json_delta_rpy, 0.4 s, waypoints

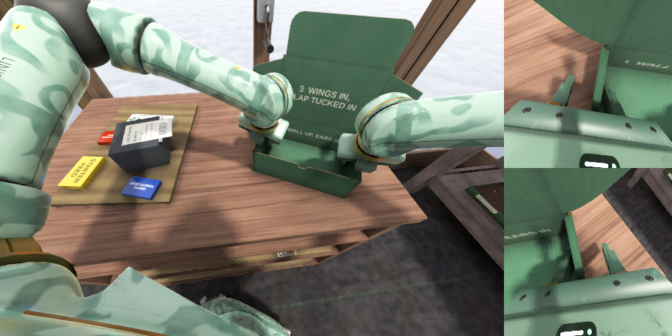R 600 -124 32, 48 -17 -86, 1 -98 20, 51. L 598 140 29, 47 17 -86, -2 -98 -20, 50. Base. Camera 239 28 371, 56 22 -80, 37 -93 0

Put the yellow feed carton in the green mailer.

{"right": {"position": {"x": 1.2, "y": 4.1, "z": 2.2}, "rotation": {"roll": -0.5, "pitch": -0.9, "yaw": -0.2}}, "left": {"position": {"x": 2.5, "y": -5.8, "z": 5.0}, "rotation": {"roll": 1.1, "pitch": -2.2, "yaw": 0.0}}, "base": {"forward": 0.1, "left": 0.1, "turn_left": 0.0}}
